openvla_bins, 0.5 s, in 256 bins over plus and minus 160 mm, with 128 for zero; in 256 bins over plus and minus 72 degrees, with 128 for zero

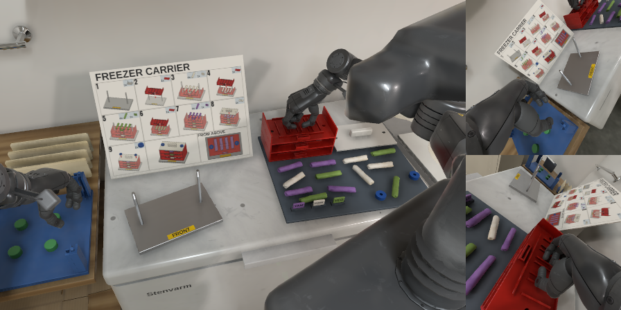R 196 -80 1098, -1 72 70, -99 11 -12, 7, tips 17 31 106, 18 62 108, 7 44 74, -10 40 66, -22 39 60. L -333 115 732, 0 72 70, -24 68 -70, 31, tips 15 -24 124, 23 -70 125, 6 -70 125, -10 -40 66, -21 -39 60. Base. Camera 782, 0 -72 -69

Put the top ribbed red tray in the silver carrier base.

128 128 128 128 128 128 2 128 129 127 128 125 127 128 128 128 128 128 128 128 128 128 128 128 128 128 128 128 84 128 128 128 128 128 128 128 128 128 128 128 128 128 128 128 128 128 128
